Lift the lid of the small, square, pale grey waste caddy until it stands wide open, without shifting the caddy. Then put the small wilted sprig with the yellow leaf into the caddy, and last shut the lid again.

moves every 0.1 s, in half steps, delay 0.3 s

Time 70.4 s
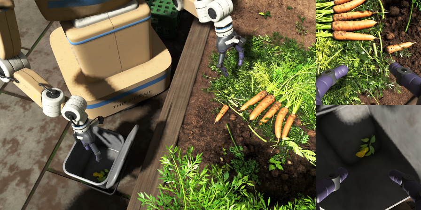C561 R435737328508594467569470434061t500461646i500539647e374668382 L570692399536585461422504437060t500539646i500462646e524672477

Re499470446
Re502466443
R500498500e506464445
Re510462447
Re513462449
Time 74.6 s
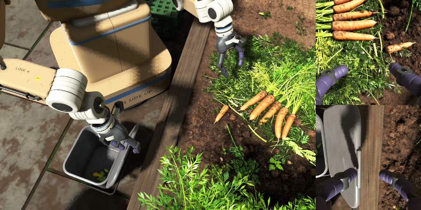C561 R475685314532594489589466470031t500475646i500524646e402608334 L570693399536585461422504437060t500539646i500462646e524672477

R436480522497500491500e417494496
R423480529497500491500e398498502
R408488534499500490500e388504512
R404498535498500489500e382506523
R405512534496498490500
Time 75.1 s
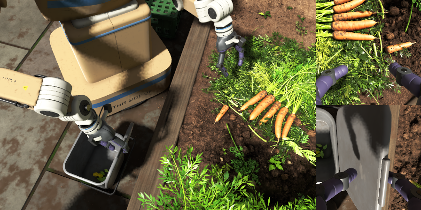C561 R466694317535593488588463470032t500475646i500524647e388613333 L570692399536585461422504437060t500539646i500462646e524672477

R405528534496498490500
R414546531498500489500
R424560527498500489500
R434572523496500490500
R444576519496500490500
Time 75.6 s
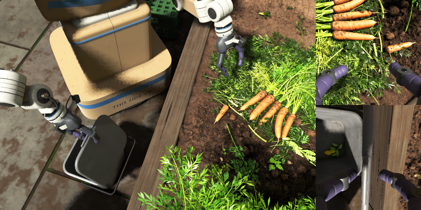C561 R441695326544589485584453472032t500475646i500524647e358615340 L570692399536585461422504437060t500539646i500462646e524672477

R454576515496500490500
R466570513496500490500
R470554512495500489500
R473540512495500486500t500501500
R473532509
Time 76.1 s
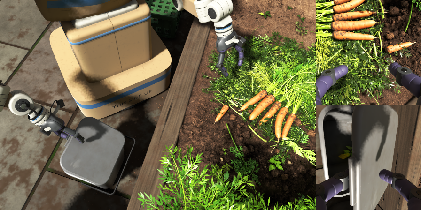C561 R425712331551584483580446473032t500475646i500524647e343622352 L570692399536585461422504437060t500539646i500462646e524672477

R474532510e503512506
R478522509499500499500
R480510508
R480506508
R480504508
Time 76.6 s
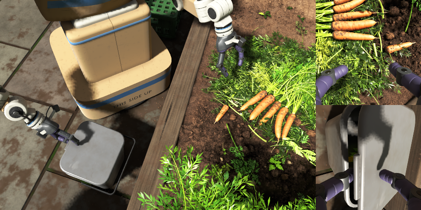C561 R418725334558579480575439475032t500475646i500524647e340627356 L570692399536585461422504437060t500539646i500462646e524672477

R486510505
R494518503
R501520501
R501520501
R500522503
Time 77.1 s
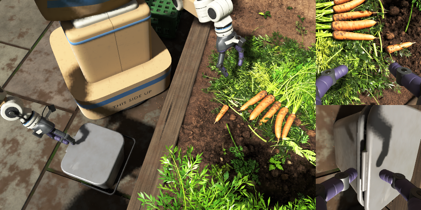C561 R412729336559579480574438475031t500476646i500524647e339627357 L570692399536585461422504437060t500539646i500462646e524672477

R500522503
R499518501i500496500
R501512501i500494500
Ri500493500
R501506501i500491500
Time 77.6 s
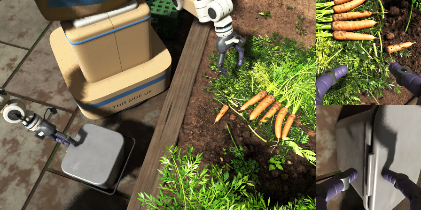C561 R412734336560578480574437475036t500476646i500528646e341631358 L570692399536585461422504437060t500539646i500462646e524672477

Ri500490500
Ri500489500
R497502503t500491500i500497500
R481474509t500486500i500505500
R466442513i500506500
R463414513i500508500
R466406513i500506500
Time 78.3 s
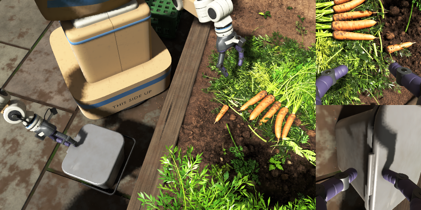C561 R412734336560577480573437475039t500474646i500529647e341632358 L570693399536585461422504437060t500539646i500462646e524672477

R471406510
R473410509
R483440508
hold
hold
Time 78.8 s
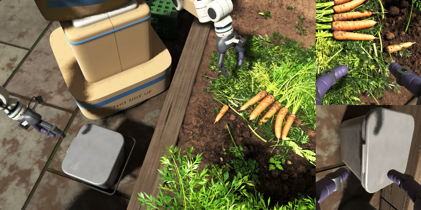C561 R404715339558579480574438475058t500462646i500537647e330615363 L570692399536585461422504437060t500539646i500462646e524672477

hold
hold
hold
hold
hold
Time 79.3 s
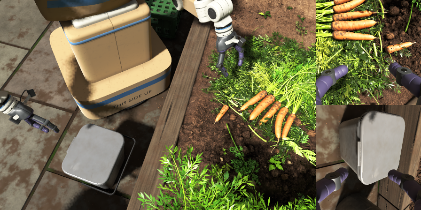C561 R401708340559579480574438475059t500462646i500537647e326609366 L570692399536585461422504437060t500539646i500462646e524672477

hold
hold
hold
hold
hold
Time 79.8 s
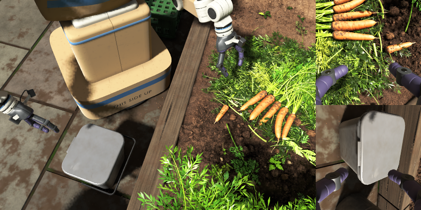C561 R401708340559578480574438475059t500462646i500537647e326609366 L570692399536585461422504437060t500539646i500462646e524672477

done
